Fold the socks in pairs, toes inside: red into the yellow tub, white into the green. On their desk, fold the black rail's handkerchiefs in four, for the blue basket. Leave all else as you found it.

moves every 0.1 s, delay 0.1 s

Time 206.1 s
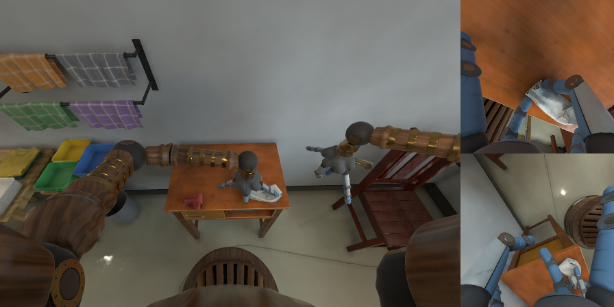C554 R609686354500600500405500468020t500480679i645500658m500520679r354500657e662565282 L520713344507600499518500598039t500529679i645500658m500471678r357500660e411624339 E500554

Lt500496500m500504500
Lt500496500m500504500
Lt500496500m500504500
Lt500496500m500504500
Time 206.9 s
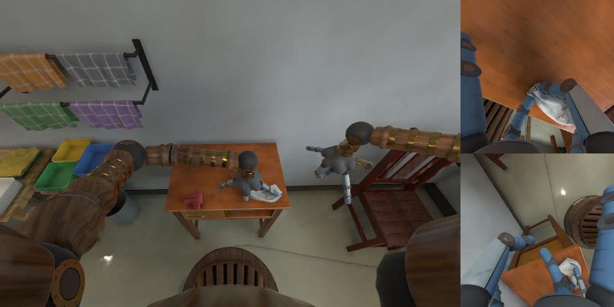C554 R609686354500600500405500468020t500480679i645500658m500520679r354500657e662565282 L520713344507600499518499598021t500520679i645500658m500479678r357500660e411624339 E500554

Lt500496500m500504500
Lt500496500m500504500
Lt500496500m500504500
Lt500496500m500504500
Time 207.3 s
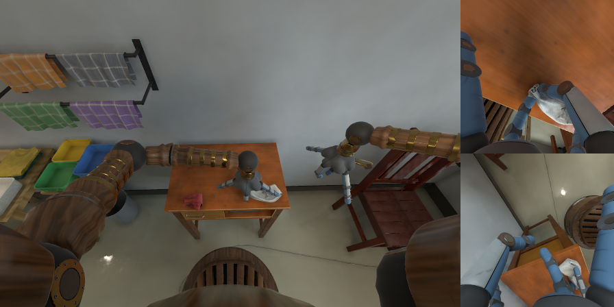C554 R609686354500600500405500468020t500480679i645500658m500520679r354500657e662565282 L520713344507600499518499598012t500515679i645500658m500484679r357500660e411624339 E500554

L499502500t500495500m500504500
Lt500495500m500504500
L499503500t500495500m500505500
Lt500494500m500506500
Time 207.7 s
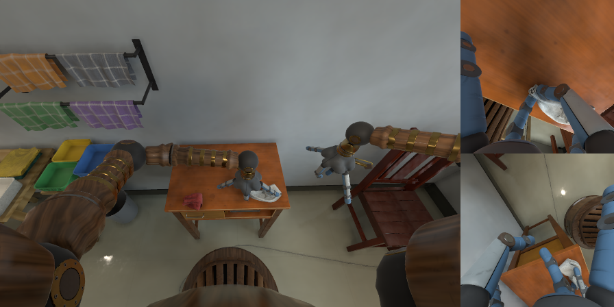C554 R609686354500600500405500468020t500480679i645500658m500520679r354500657e662565282 L520713344507600499518500598005t500511680i645500658m500486679r357500660e411624339 E500554

Lt500493499m500507499
L499504500t500495497m500506497
L499504500t500490495i498500501m500512494r499500499
L499503500t500487493i494500505m500517491r504500503
